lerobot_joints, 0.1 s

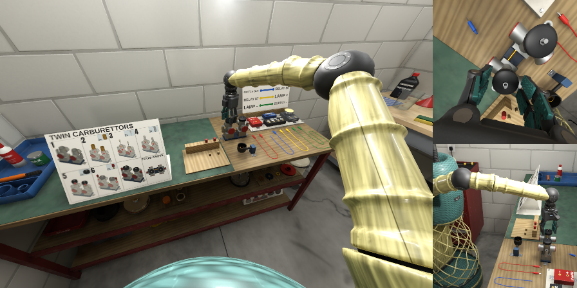R joints 117 10 47 64 132 73 86, 935 -30 144, 1 0 -100, -76 -65 -1, 60. Torso joints 595. Camera 136 5 591, 77 4 -63, 6 -100 0
{"j1.pos": 117.0, "j2.pos": 10.2, "j3.pos": 47.3, "j4.pos": 63.5, "j5.pos": 132.1, "j6.pos": 72.6, "j7.pos": 85.8, "grip.pos": 54, "t1.pos": 594.6}

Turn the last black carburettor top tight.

{"j1.pos": 115.5, "j2.pos": 11.3, "j3.pos": 50.6, "j4.pos": 63.4, "j5.pos": 128.7, "j6.pos": 74.2, "j7.pos": 60.4, "grip.pos": 54, "t1.pos": 595.1}
